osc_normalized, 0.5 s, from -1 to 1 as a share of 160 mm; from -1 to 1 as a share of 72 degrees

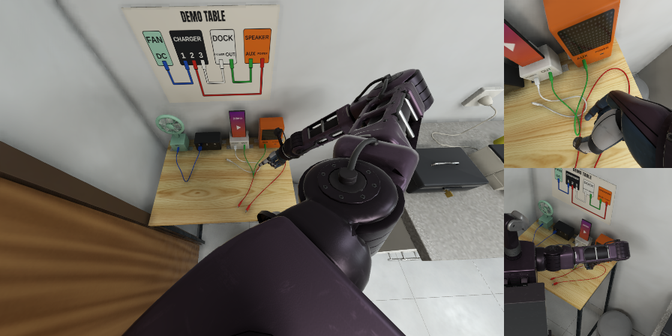R 341 -332 948, 35 76 -54, 18 -62 -76, 20, tips 13 16 105, 13 61 106, 5 37 62, -8 34 55, -18 33 50. Base. Head -42 60. Camera 99 -49 1560, 37 -33 -87, -67 -74 0

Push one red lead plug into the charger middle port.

[-0.180, 0.312, -0.026, -0.057, -0.164, 0.426, 0.83, -0.003, 0.015, -0.005, -0.003, -0.034, -0.002, 0.000, -0.001, 0.007, 0.000, -0.008, -0.001, 0.000, 0.000, 0.000, 0.000, 0.000, 0.000, 0.000, 0.000]
